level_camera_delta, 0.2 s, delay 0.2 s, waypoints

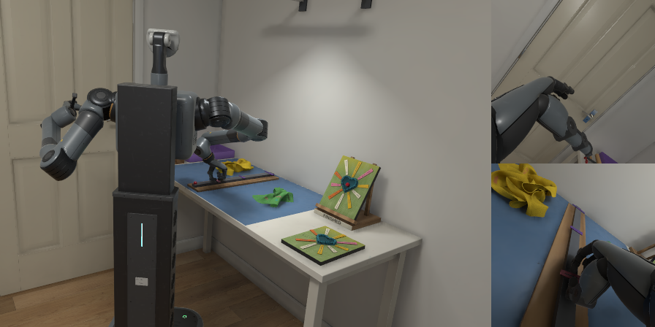R -94 658 2001, 2 100 1, 93 -2 38, 2, tips 17 32 106, 25 56 108, 6 44 70, -13 40 62. L -727 302 1856, 42 12 90, 89 11 -44, 96, tips 17 13 122, 29 -106 123, 6 -107 125, -18 -107 121. Camera 683, 2 27 96, 100 -8 0

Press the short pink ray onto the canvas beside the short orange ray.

R502491498499500500498t501505499i500494498m500500497r500500497 L501500502500500500500
